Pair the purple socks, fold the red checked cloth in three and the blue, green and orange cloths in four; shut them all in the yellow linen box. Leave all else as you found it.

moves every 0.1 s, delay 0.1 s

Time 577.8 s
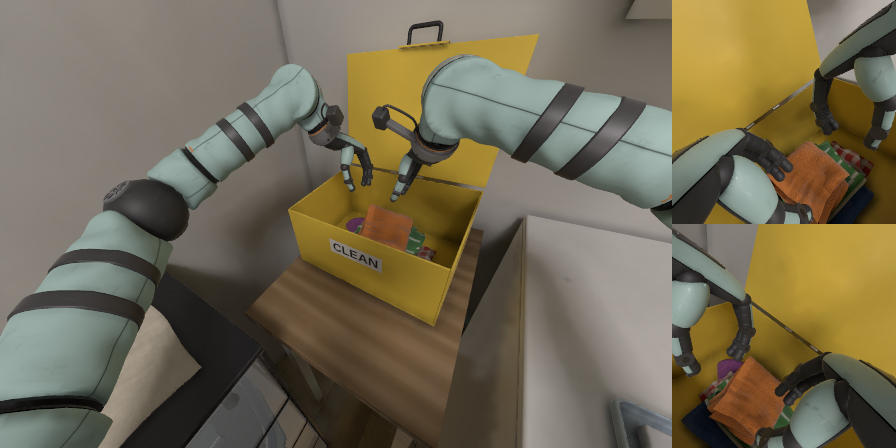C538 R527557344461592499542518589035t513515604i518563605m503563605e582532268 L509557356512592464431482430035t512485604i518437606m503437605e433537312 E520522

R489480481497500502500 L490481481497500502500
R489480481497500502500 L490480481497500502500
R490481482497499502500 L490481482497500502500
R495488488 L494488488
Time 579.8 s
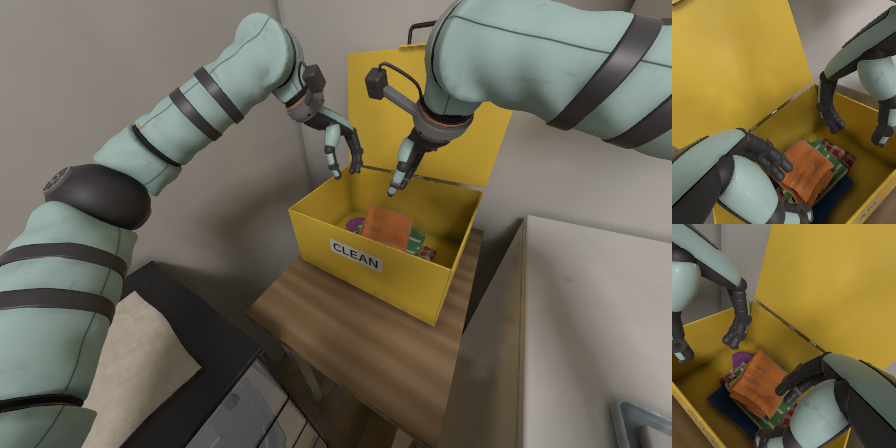C538 R524547332460592496540521589038t513514604i518565605m503565605e584524265 L503544346510594468433483428036t512485604i518437606m503436605e425529309 E520522

R512497490503497497500t500498500i500502500m500502500 L500483496513499500500
R512498490503497497500t500498500i500502500m500502500 L499483497512499500500t500501500m500499500
R512498490502497497500t500498500i500502500m500502500 L499483496512499499500i500499500
R512498490502497498500t500498500i500502500m500502500 L499483496513499499500
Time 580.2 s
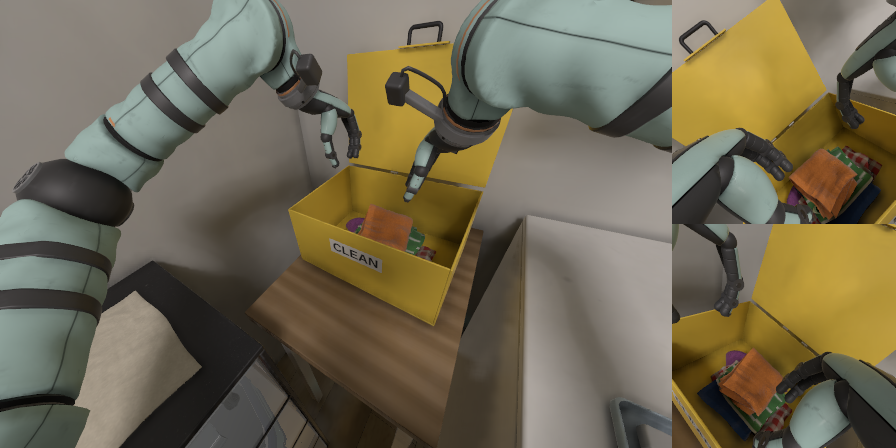C538 R529547329465594499537515592042t512512604i518567605m503567605e591524262 L502537346512599487434498425037t512486604i518436606m503436605e422527307 E520522

R512497489503497498500t500498500i500502500m500502500 L499483496513498499500
R512497489503497497500t500498500i500502500m500502500 L500484496512498499500t501501500i500499500m500499500
R511497489503497497500t500497500i500502500m500502500 L499484496512499500500
R511498489503497497500i500502500m500502500 L500483497512499499500
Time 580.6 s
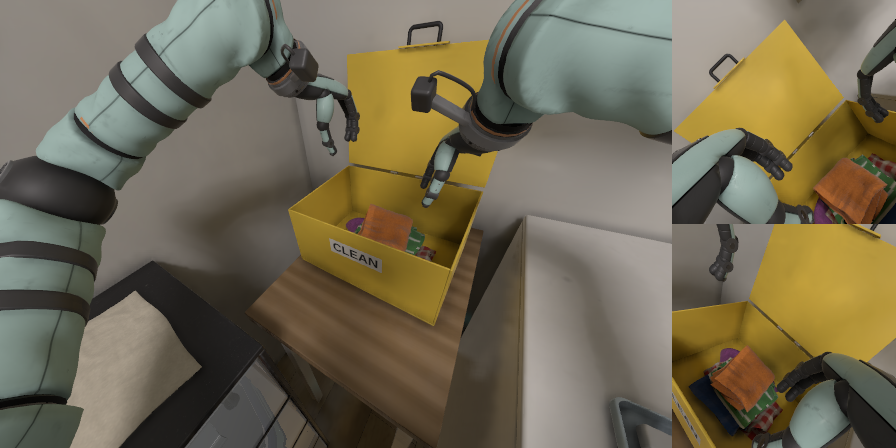C538 R534547325468595501533510594047t512510604i518569605m503569605e596525258 L502531346513599507436514424039t513486604i518435606m503435605e419525305 E520522

R514500488503498498500t500497500i500503500m500503500 L503479500511499496500t500501500
R516501488503499498500 L506476504510499494500
R517501487503499498500t500496500i500504500m500504500 L509475506510498493500
R517502487503499498500t500498500i500502500m500502500 L509475506510498493500
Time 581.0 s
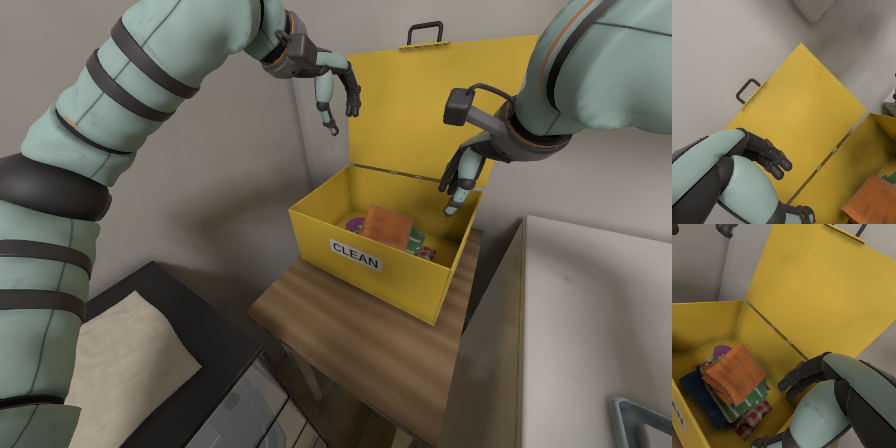C538 R540547320472596505531504595052t512507604i518572605m503572605e603526253 L504521348519595523439530426040t513487604i518435606m503434605e418523304 E520522

R516502487503499498500t500496500i500504500m500504500 L509475506509499493500
R516502487503499499500t501498500i500502500m500502500 L509474506509499492500
R516502486503499499500t501495500i500505500m500504500 L508474506510499492500
R516502486503499498500t500498500i500502500m500502500 L509475506510498493500
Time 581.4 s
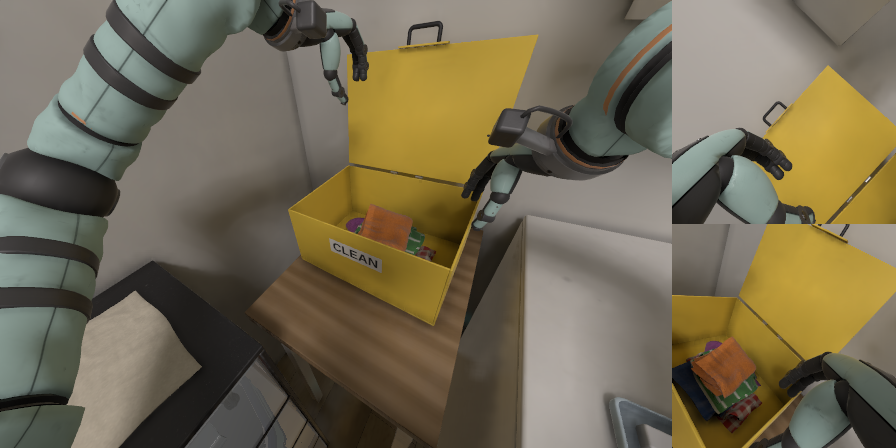C538 R548549315474596510529498596059t513504604i518576605m503576605e610528247 L508510351529588537445547431040t513487604i518435606m503434605e421522305 E520522

R516502487503499498500t500495500i500504500m500505500 L509475506510498493500
R516502487503499498500t500498500i500502500m500502500 L509475507510499493500
R516503487503499498500t500495500i500505500m500505500 L512478512508499493500
R516504487503499499500t500498500i500502500m500502500 L515480516507499494500
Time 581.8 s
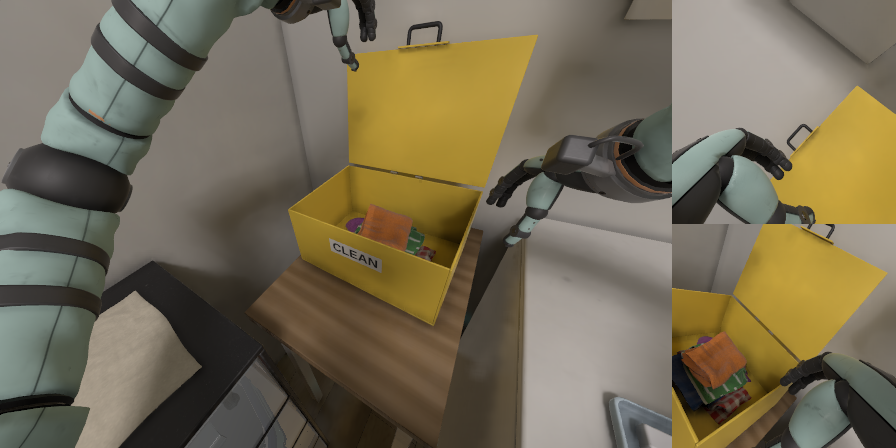C538 R555550310476596515528492596067t513499604i518580606m503579605e617530239 L512500356537579549452562437040t513487604i518435606m503434605e425522306 E520522

R516504488503499499500t500495500i500505500m500505500 L517482518507499495500
R515505487503499499500t500498500i500502500m500502500 L517482518507499495500
R515505487503498498500t500495499i500504499m500505500 L517481519507500495500
R515504487502498498500t500497500i500502500m500503500 L517481518507500495500
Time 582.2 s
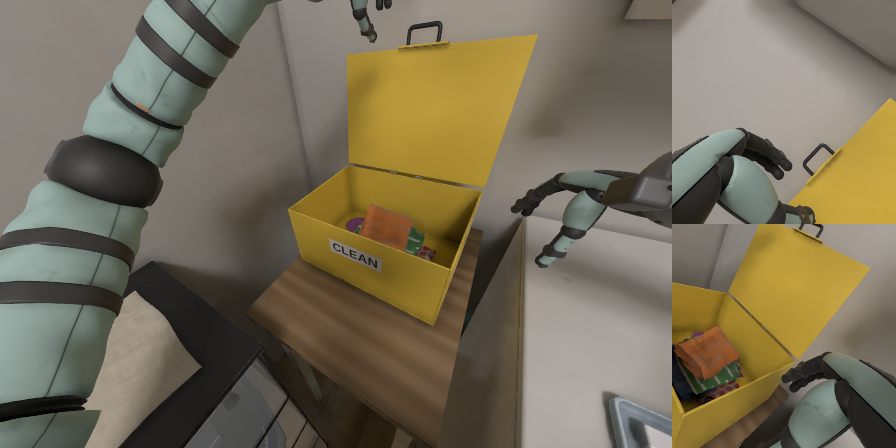C538 R562553304478596519526487596076t513495604i518584606m503584605e622532229 L520492365542571557458571443040t513487604i518435606m503434605e434522308 E520522

R515504487502499499500t500495499i500505499m500506500 L516481518507499495500
R514503488502499499500 L515482517507499495500
R508501492502499499500 L509489510
R502499497 L502496502
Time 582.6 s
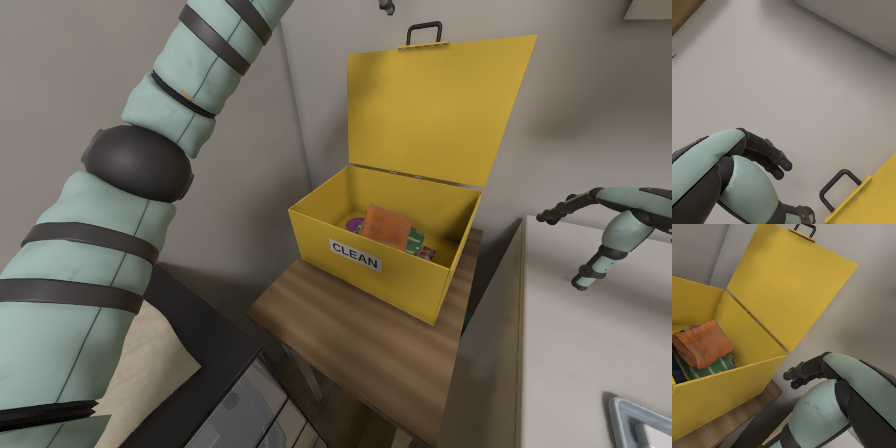C538 R569555300479595522524483596080t512490603i518589604m503589605e626534219 L528484373546563563463578450040t513487604i518435606m503434605e444520309 E520522

L498498499501500499500
hold
hold
hold
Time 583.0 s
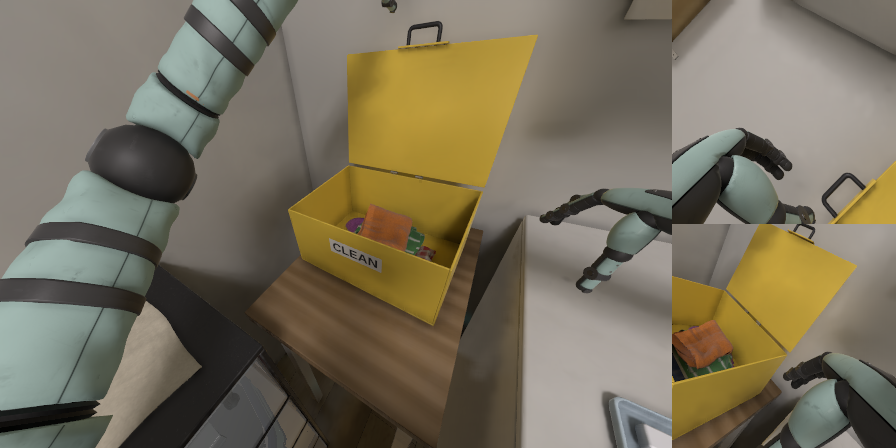C538 R569555299480595523523482596080t512489603i518588604m503590605e627534218 L528484373547562564464579450040t513487604i518435606m503434605e446520309 E520522

hold
R499499500 L498499499
L497499499
hold
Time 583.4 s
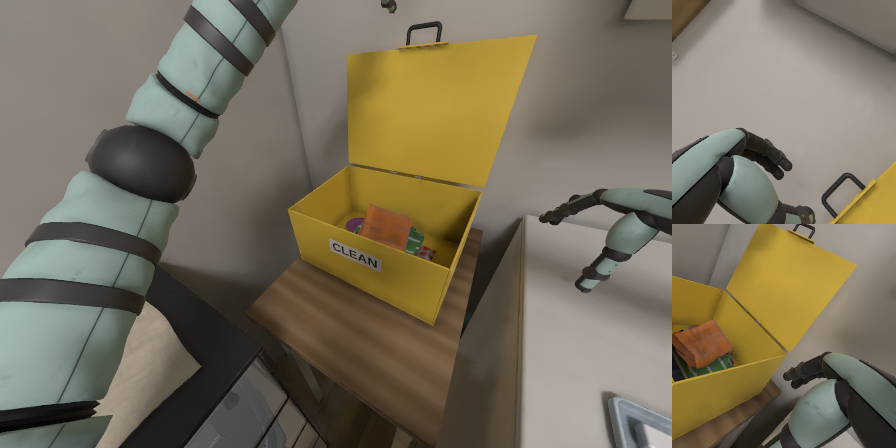C538 R569555300479595523524482596080t512489603i518588604m503590605e626534218 L528484373547561564464579450040t513487604i518435606m503434605e445521309 E520522

hold
hold
E495491
E484468
E469439
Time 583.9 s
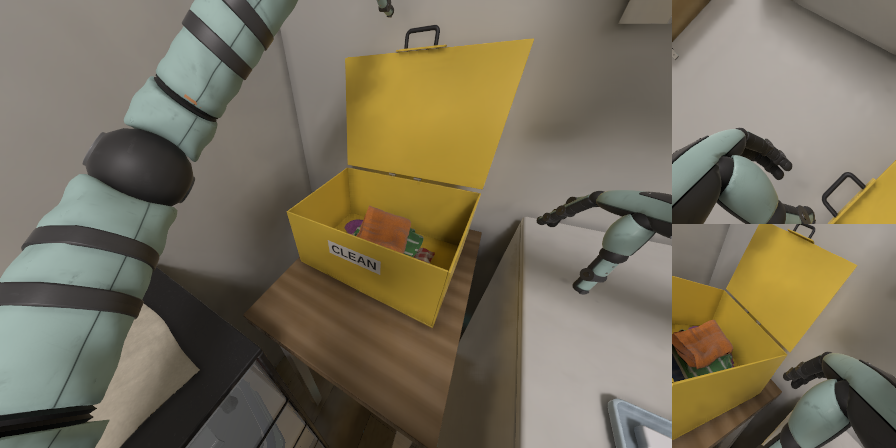C537 R568556300479595522523482596080t512489603i518588604m503590605e627534219 L526484373546561564464579450040t513487604i518435606m503434605e444521308 E519521

E459418
E459418
E470440
hold
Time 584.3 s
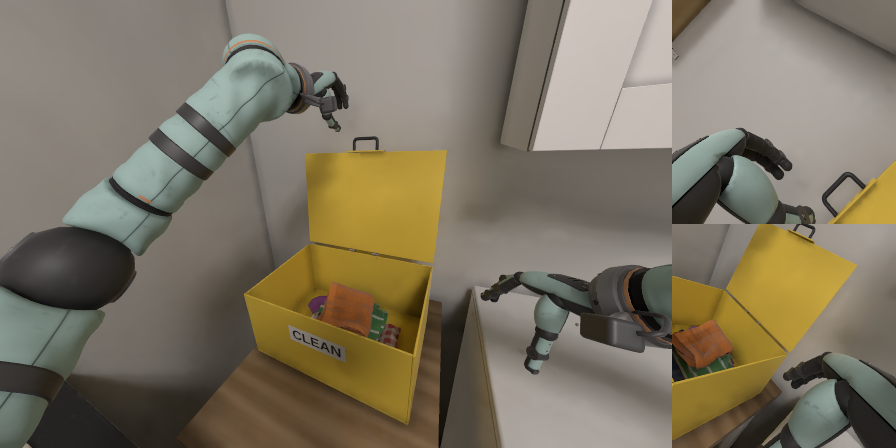C520 R555563308476595519507482598080t512489603i518588604m503590605e626541236 L502491373535561570473579445040t513487604i518435606m503434605e432528296 E510502

hold
hold
hold
hold
hold
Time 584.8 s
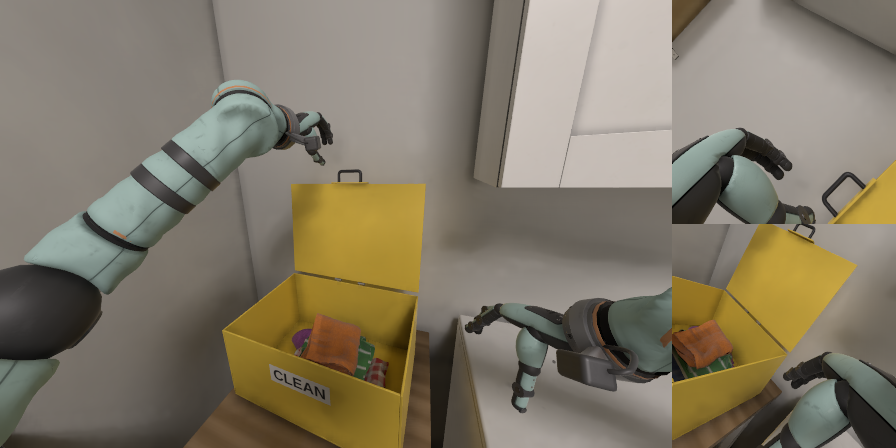C515 R552565309475595518504482598080t512489603i518588604m503590605e625543241 L497493373533561572475579444040t513487604i518435606m503434605e429530294 E508498

L503501504502500499500t500499500i500501500m500501500
L506504510503500499500t500496500i500503500m500502500
L508506513503499499500t500498500m500503500
L509505513504499498500t500495500i500503500e511503503
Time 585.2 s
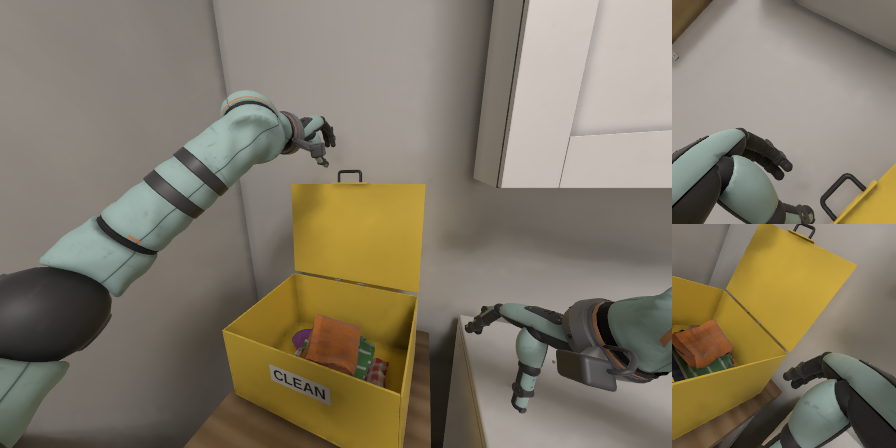C515 R552565309475595518504482598080t512489603i518588604m503590605e625543241 L499495377533559573475581446037t513485604i518436606m503435605e431531294 E508498

L508505512504500498500t500490498i500507499m500504499e512503504
L507504512504500499500t500499500i500501500m500501500
L507504512504500499500t500496499i500504499m500503499
L508506512503500498500t500501501i500500501m500502500
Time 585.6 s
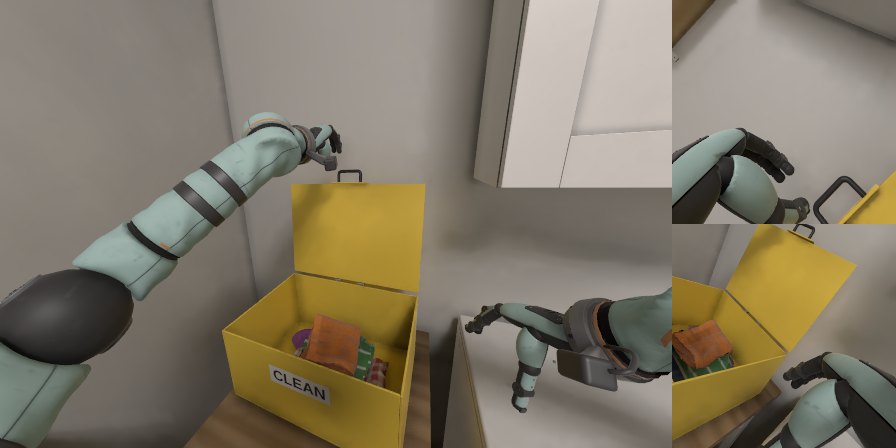C515 R552565309475595518504482598080t512489603i518588604m503590605e625543241 L503497383534554577477584451028t513480604i518440605m503438605e435532295 E508498

L508506513503500498500t500499500i500502500m500501500
R499498499 L508505513504500498500t500493499i500505499m500502500
L508505512504499498500t499500500i500502499m500499500
L507505511504499499500t500494499i500505499m500502500
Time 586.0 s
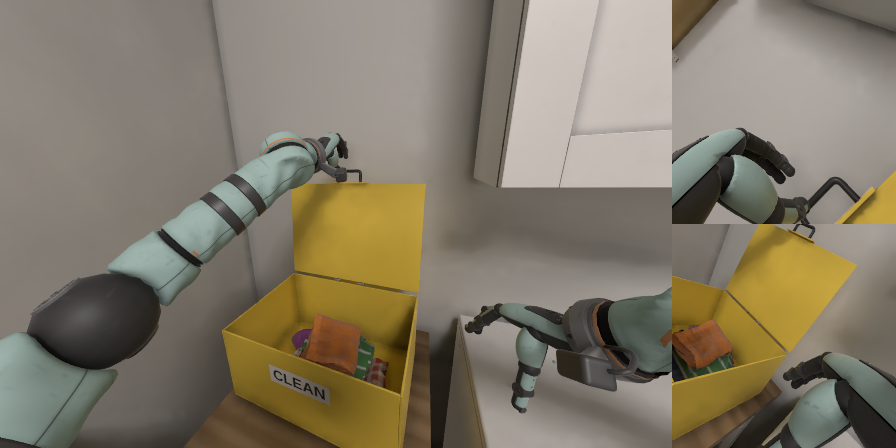C515 R552564309475595518504482598080t512489603i518588604m503590605e625543241 L507500389536549579480587455022t513477604i518444605m504441605e442534297 E508498

L503502506t500503501i500498501
Lt500498500i500501500m500501500
L499499497500500499500t500503501i500497501m500501501
L499499497m500501500
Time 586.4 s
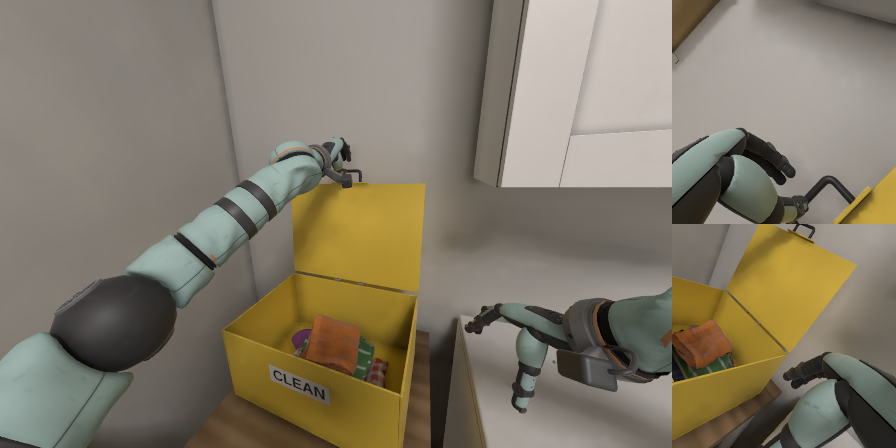C515 R552564309475595518504482598080t512489603i518588604m503590605e625543241 L508501392535547581480588457021t513477604i518445605m504442605e446535297 E508498

hold
hold
L499500500
L500501502
L501501502
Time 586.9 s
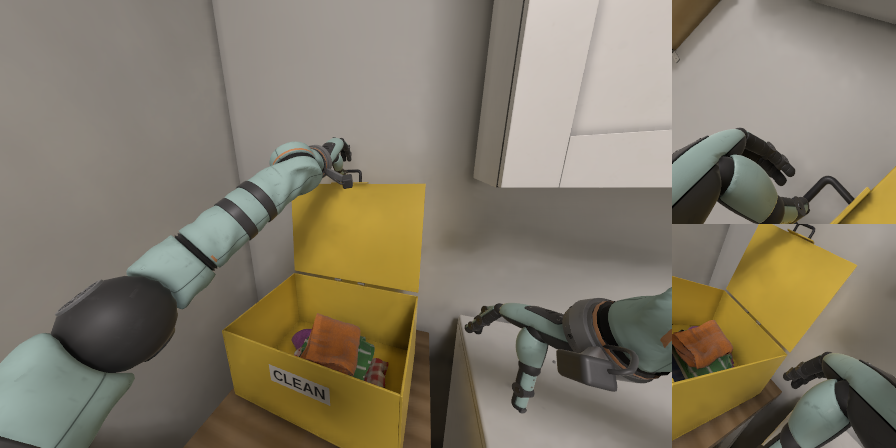C515 R552564309475595518504482598080t512489603i518588604m503590605e625543241 L509501393536547581481588457023t513478605i518443606m504443605e446536297 E508498

L501501502
L500502502
L501502502
L501502502
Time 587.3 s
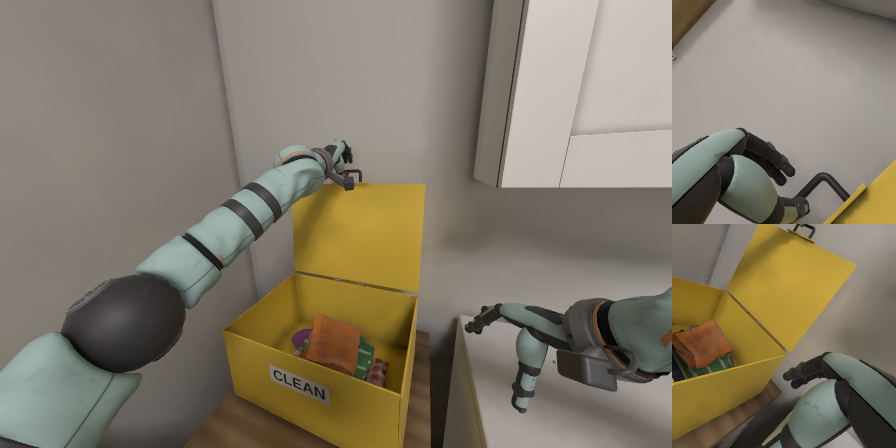C515 R552564309475595518504482598080t512489603i518588604m503590605e625543241 L509503395536547581481588457023t513478605i518443606m504443605e449535297 E508498

L500501502
L500502502
L501502501500501500500
L501502501
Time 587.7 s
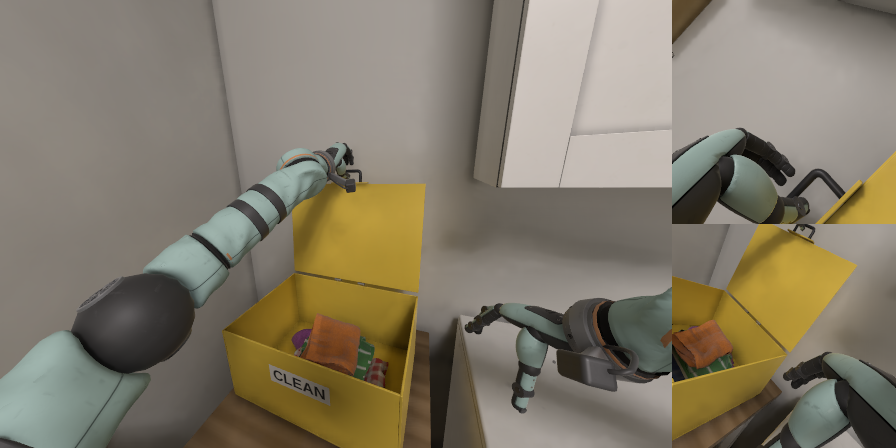C515 R552564309475595518504482598080t512489603i518588604m503590605e625543241 L510504397536547581481588457023t513478605i518443606m504443605e452535296 E508498

L500501501
hold
L499500497
L498500497
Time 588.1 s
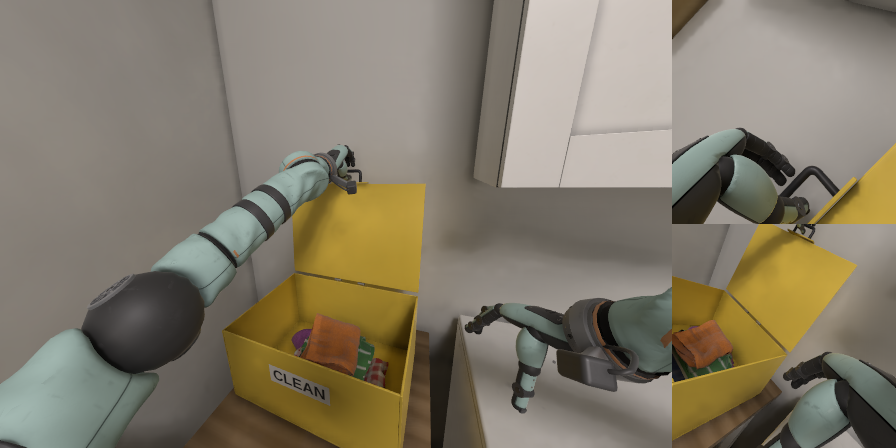C515 R552564309475595518504482598080t512489603i518588604m503590605e625543241 L511505398536547580480588457023t513478605i518443606m504443605e455534295 E508498

hold
hold
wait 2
L498499496
L497500495
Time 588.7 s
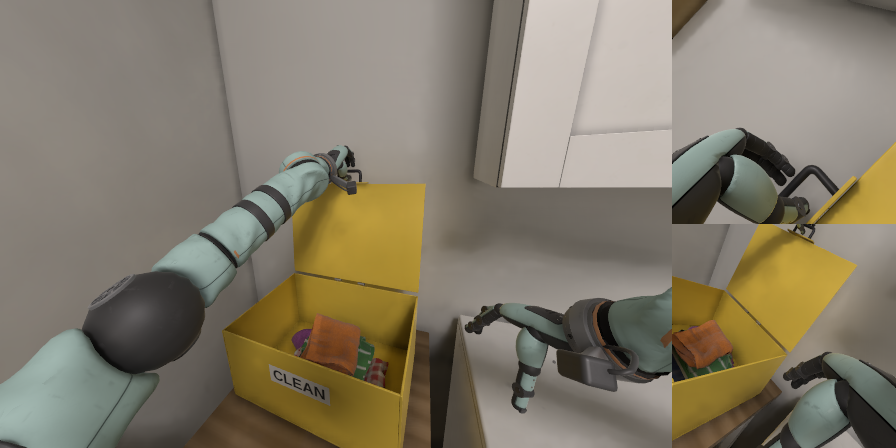C515 R552564309475595518504482598080t512489603i518588604m503590605e625543241 L511505398536547580480588457023t513478605i518443606m504443605e455534295 E508498

hold
hold
hold
Lt500498500i500503500m500501500
Lt500495500i500506500m500504500
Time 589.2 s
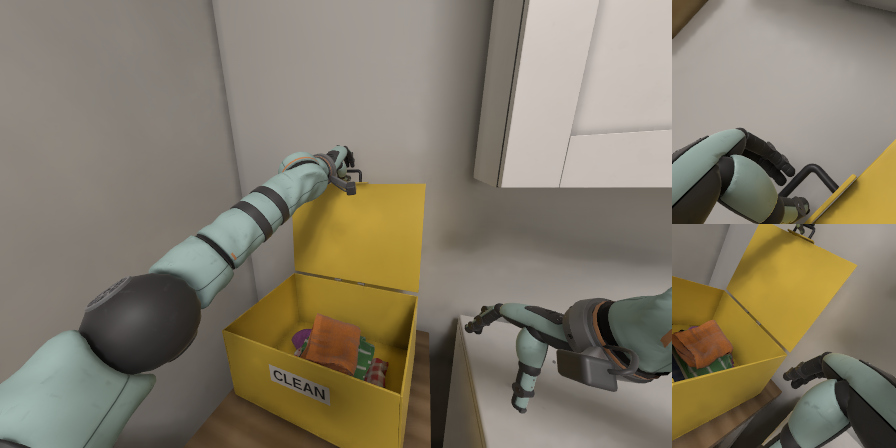C515 R552564309475595518504482598080t512489603i518588604m503590605e625543241 L511505398536547580481588457023t513478605i518443606m504443605e453535296 E508498

Lt500495500
Lt500495500i500506500m500504500
Lt500495500i500506500m500504500
Lt500495500i500506500m500504501
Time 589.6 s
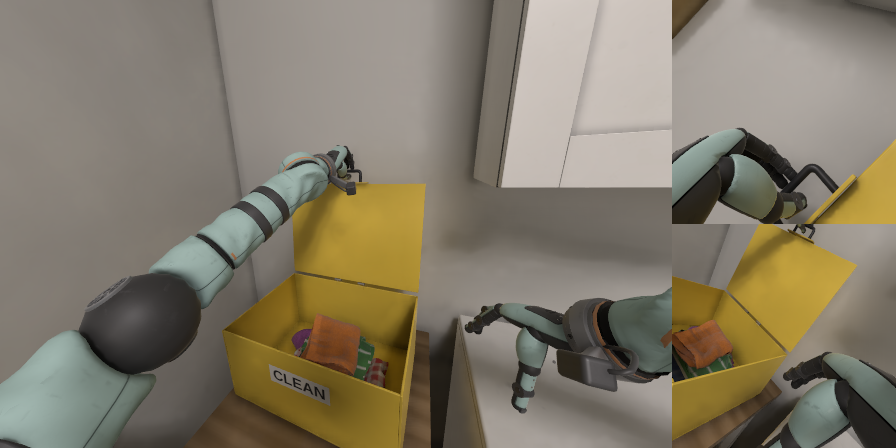C515 R552564309475595518504482598080t512489603i518588604m503590605e625543241 L511505398536547580480588457012t513473605i518449606m504447605e453535296 E508498

Lt500495500i500507500m500504501
Lt500495500i500506500m500505500
Lt500500499m500506499
Lt500500499m500506499
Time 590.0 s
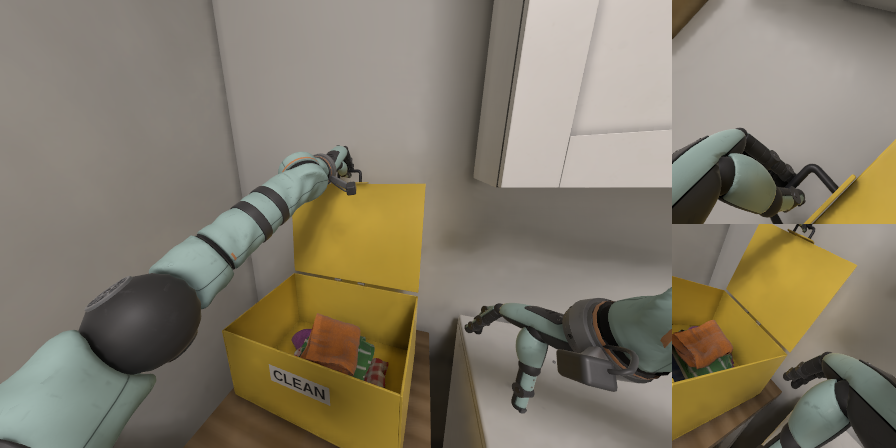C515 R552564309475595518504482598080t512489603i518588604m503590605e625543241 L511505398536547580480588457003t513470605i518455606m504452606e453535296 E508498

Lt500497499i500504499m500501500
Lt500491498i499506498m500500499
Lt501487496i499509496m500501498
Lt501485495i499511496m500503498
hold
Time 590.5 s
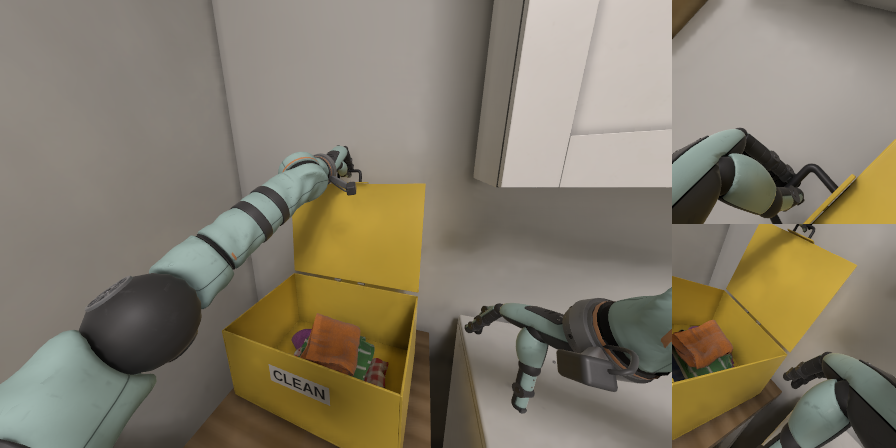C516 R552565309475595518504482598080t512489603i518588604m503590605e625543241 L511505398536547580481588457000t513468604i518456606m504455604e453535296 E508498

Lt501487496
hold
hold
L497499492
L495498487
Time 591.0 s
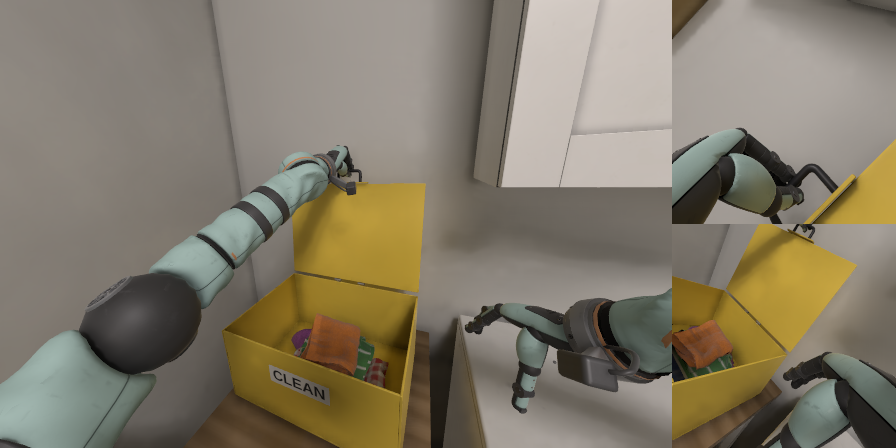C516 R552564309475595518504482598080t512489603i518588604m503590605e625543241 L511505398536547580481588457000t512468605i518456606m503455604e453535296 E508498

L492498483500500500500
L491499479
L489500476499500501500e472508502
L488500474e471505500
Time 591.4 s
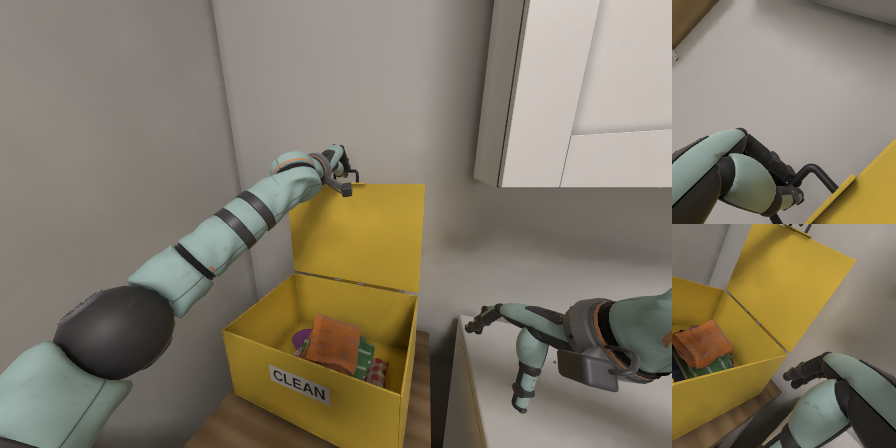C516 R552564309475595518504482598080t512489603i518588604m503590605e625543241 L508505391536547581481588457000t512468605i518456606m503455604e444539298 E508498

L488502473499500500500e472508499
L488503472498500500500e476511499
L487504472e475509497
L487505472499501501500e475508496
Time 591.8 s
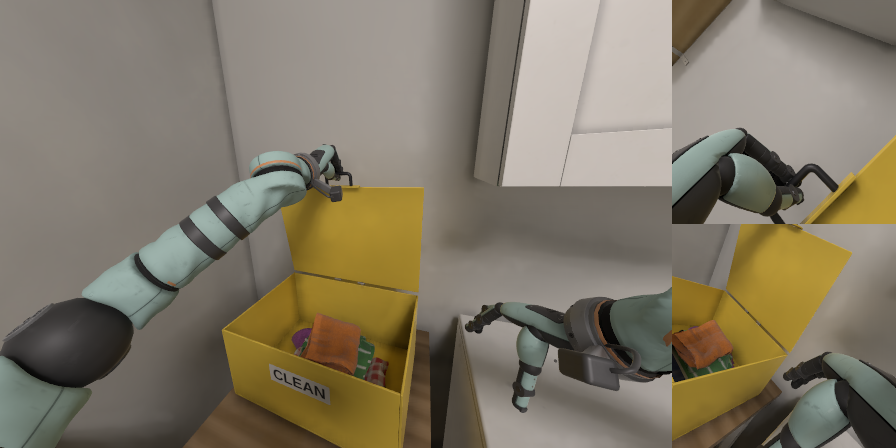C516 R552564309475595518504482598080t512489603i518588604m503590605e625543241 L503506379535549580481587455000t512468605i518456606m503455604e431542297 E508498

L488507472499500501500
L488508472499500501500
L489508475498500501500t502487495m500501500
L490507478
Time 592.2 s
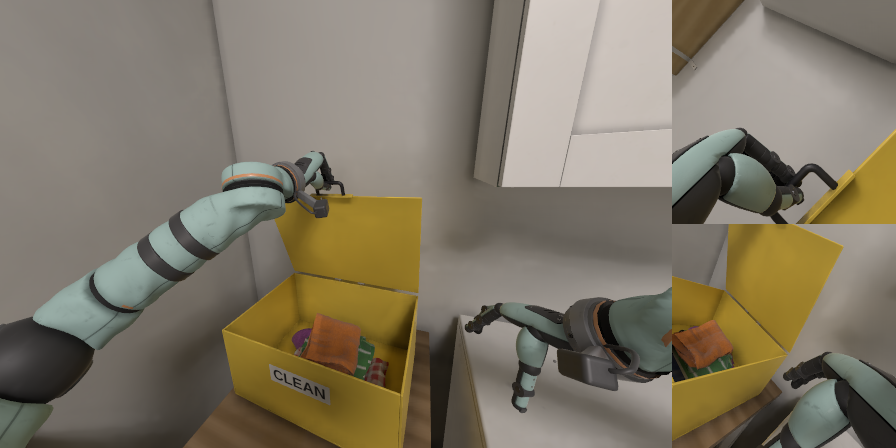C516 R552564309475595518504482598080t512489603i518588604m503590605e625543241 L497510367535550579480586454000t512468605i518457606m503456604e420546296 E508498

L491507480
L493506483499501501500
L494505486498501501500
L495503489
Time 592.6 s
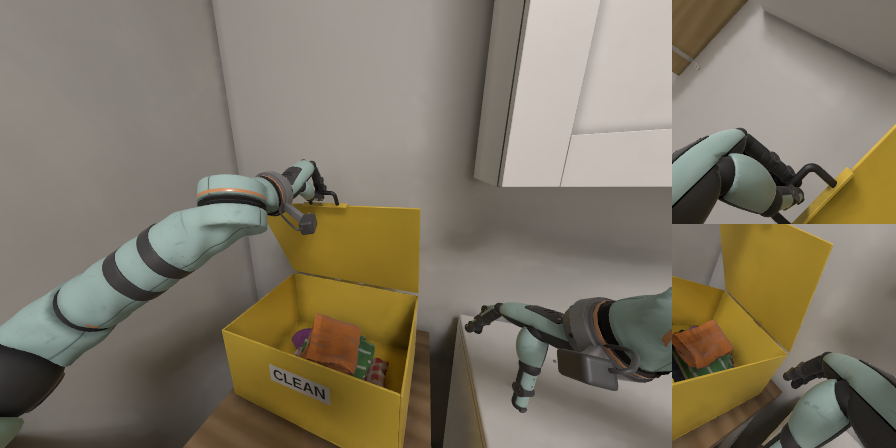C516 R552564309475595518504482598080t512489603i518588604m503590605e625543241 L494514360535552578479585453000t513468605i518457606m503456604e413548293 E508498

L497500493
hold
hold
R499499498 L499498498
L499499498e500497499
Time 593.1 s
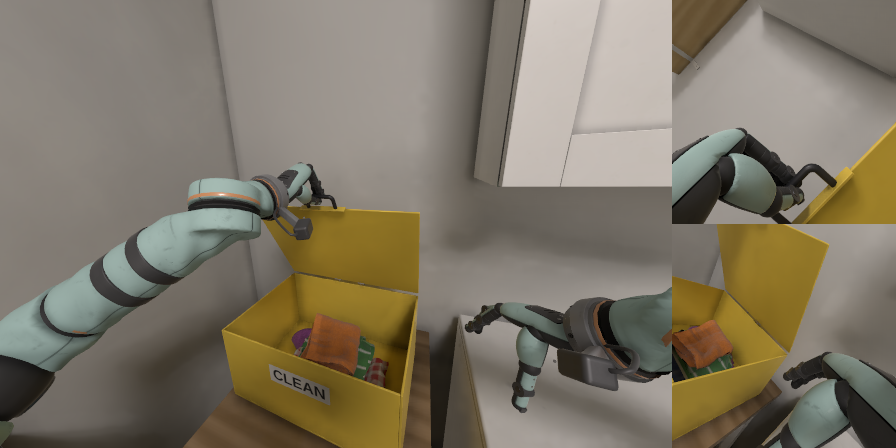C516 R552564309475595518504482598080t512489603i518588604m503590605e625543241 L493515358535553577478585452000t513469605i518457606m503456604e411549292 E508498

R499499499 Le499496498
Re499499501 L499499498e500496498
R500500499e499497500 Le500496497
Re499495499 Le500495496
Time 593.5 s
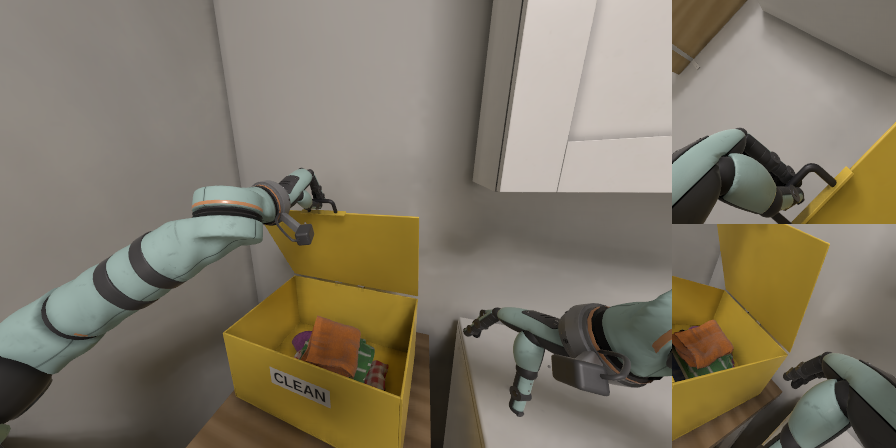C515 R552566310475595518504482598080t512489603i518588604m503590605e625544241 L493517359535553578478585452000t513468605i518457606m503456604e411549293 E508498

Re498494499 Le500494495
Re498493499 L499500498e500493494
Re498492498 Le500492493
Re498491498 Le500491493
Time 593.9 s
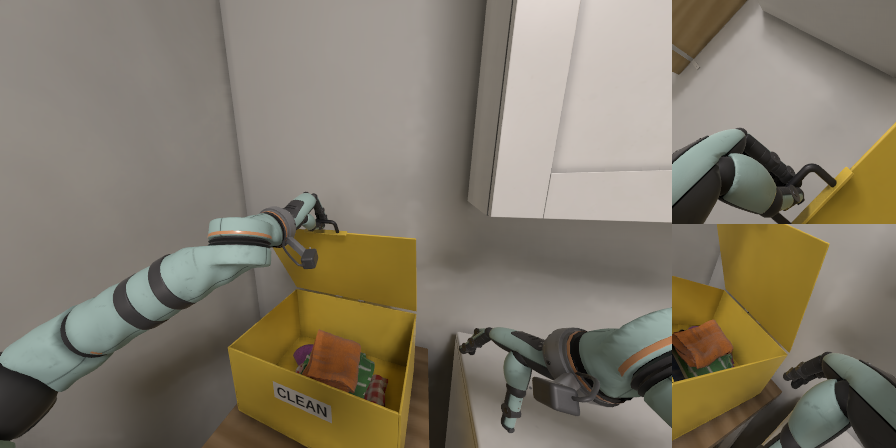C513 R553575315475595518504482598080t512489603i518588604m503590605e626549245 L494525364535553578478585452000t513468605i518458606m503456604e411554295 E508498

Re497491498 Le501491493
Re497492498 Le501491493
R499499499e497492498 Le502491493
Re497492498 Le502492493
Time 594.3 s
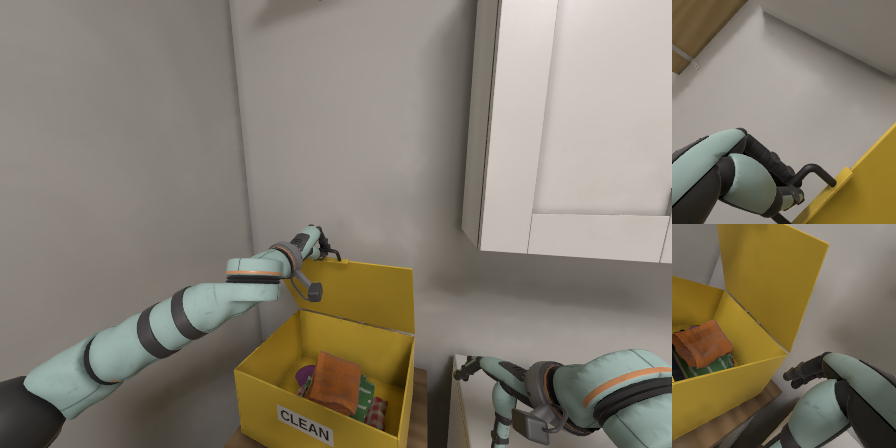C510 R554586322475595518504482598080t512489603i518588604m503590605e626556249 L495537371535553578478585452000t513468605i518458606m503456604e411561299 E508498

Re497492498 Le502491493
Re497492498 Le502491493
Re496493498 L500499499e503492493
R499498499500500500500e496492497 Le503491493
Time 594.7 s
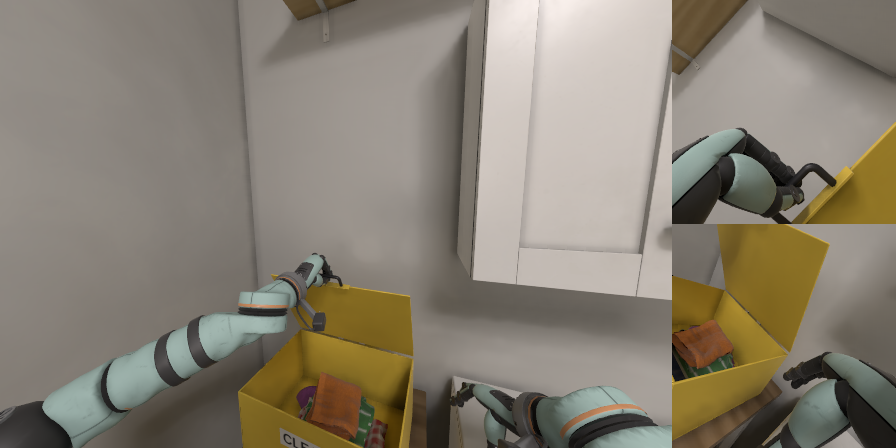C507 R555598329475595518504483598080t512489603i518588604m503590605e626562254 L496548378535553577478585452000t513468605i518458606m503456604e412568302 E508498

Re496491497 Le503491493
Re496492497 L499498498e503491493
R500498499e496492497 Le503491493
Re496492497 Le503491493
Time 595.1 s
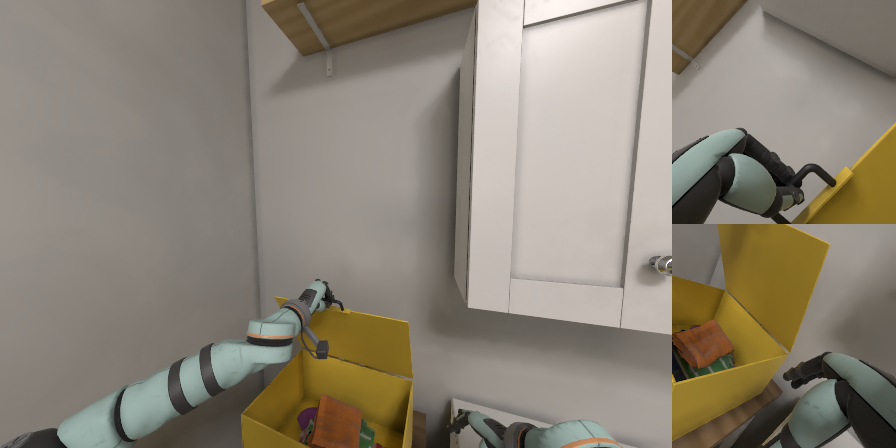C505 R556609335475595518504483598080t512489603i518588604m503590605e625570258 L497559384535553577478585452000t513468605i518458606m503456604e413576305 E508498

Re496492497 Le503491494
Re496494498 Le503492495
R500498499e497496499 L500497498e503494497
Re498497499 Le503496498
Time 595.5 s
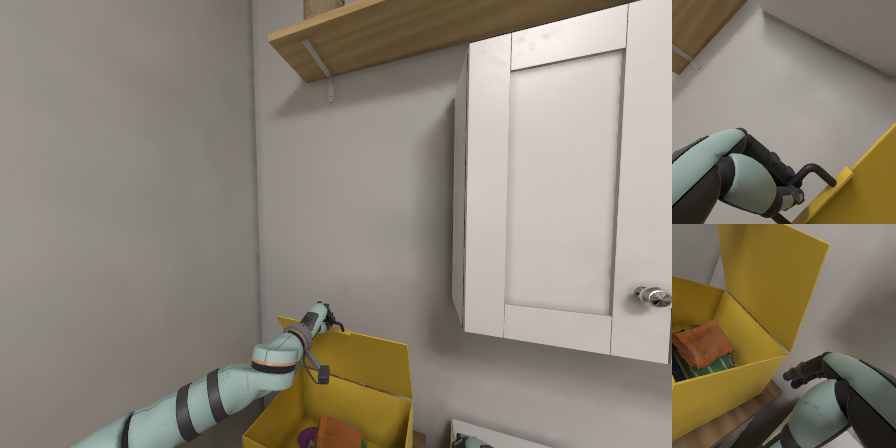C503 R557618340475595518504483598080t512489603i518588604m503590605e625576262 L498569389535553577478585452000t513468605i518458606m503456604e415582307 E508498

hold
Re498498500 Le502497499
R500497498 Lt503486495m500501499
hold
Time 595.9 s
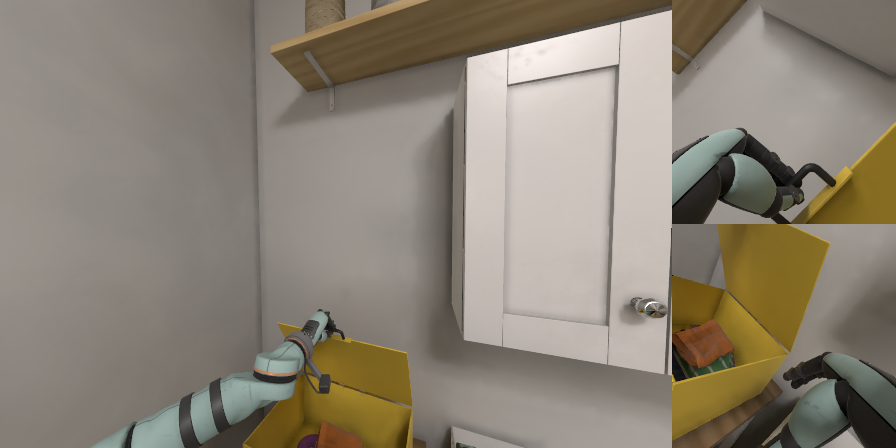C502 R557622341475595518504483598080t512489603i518588604m503590605e624578263 L498572390535553577478585452000t513468605i518458605m503456604e415584307 E508498

hold
hold
hold
E500503
E502520
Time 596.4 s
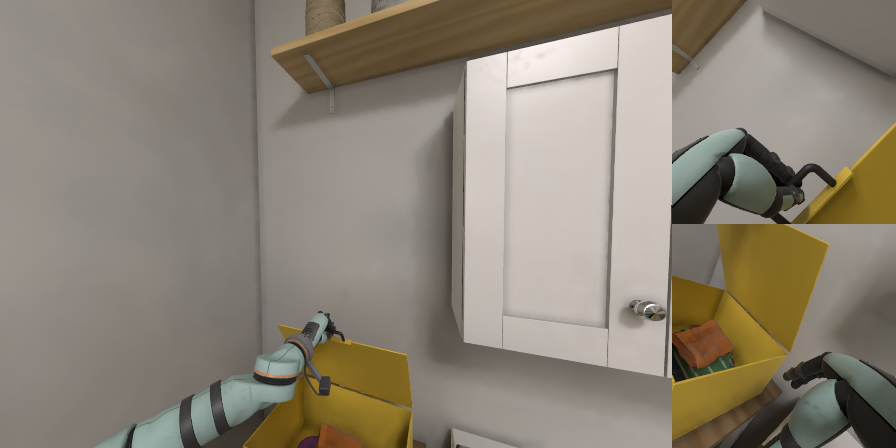C502 R557622341475595518504483598080t512489603i518588604m503590605e624578263 L498573390535553577478585452000t513469605i518458605m503457604e416584307 E508498

E505550
E508583
E511607
E511615
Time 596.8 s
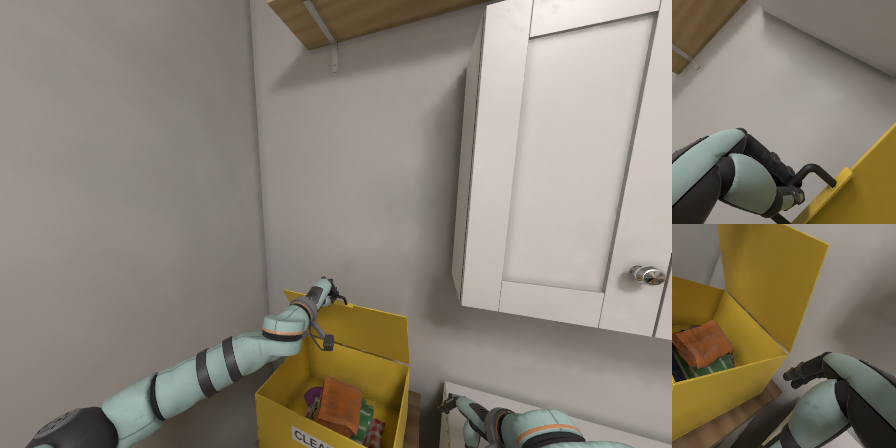C512 R559618340476595518506483598080t512489603i518588604m503590605e625574260 L501569390537553577477585452000t513469605i518458605m503457604e417580308 E509508

E510604
E508577
hold
hold
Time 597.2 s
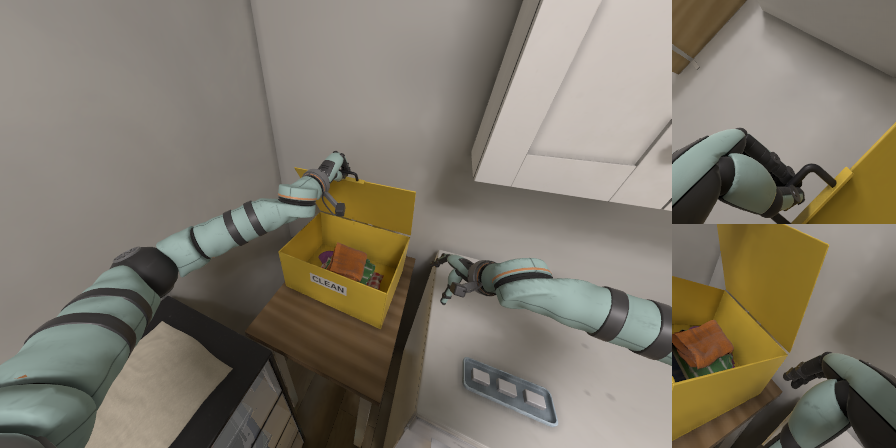C538 R564607339477595519511483598080t512489603i518588604m503590605e627563256 L509558392540553575475585453000t513469605i518458605m503457604e421570314 E512534

hold
hold
hold
hold
hold
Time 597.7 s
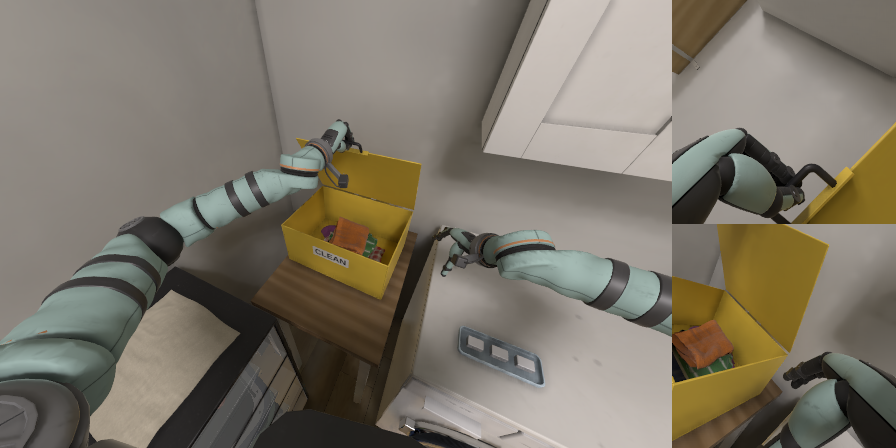C542 R565606339477595520511483598080t512489603i518588604m503590605e627562256 L511557392541553575475585454000t513469605i518458605m503457604e422568315 E512538

L495502490499500501500
L491508482497499502500
L488514477497499502500
L486518473497500502500
